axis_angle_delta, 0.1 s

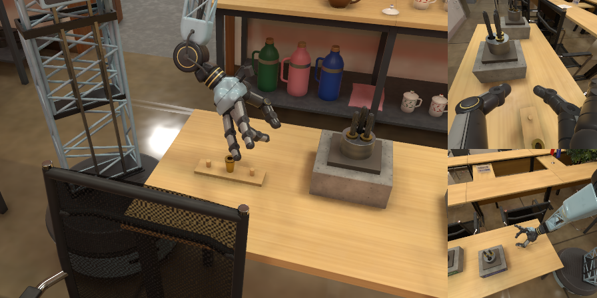R 749 261 161, 73 39 -56, 47 -88 1, 44, tips 0 -35 176, 30 124 157, 0 33 178, -30 125 157. Camera 1477 -339 822, -67 42 -61, 54 84 -1

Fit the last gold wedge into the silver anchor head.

position: -3.0 -3.5 -3.3; rotation: -0.01 0.00 -1.00 9.0; gripper: 4.4; thumb: 0.0 0.0 0.0; index: 0.0 -0.1 0.1; middle: 0.0 0.0 0.0
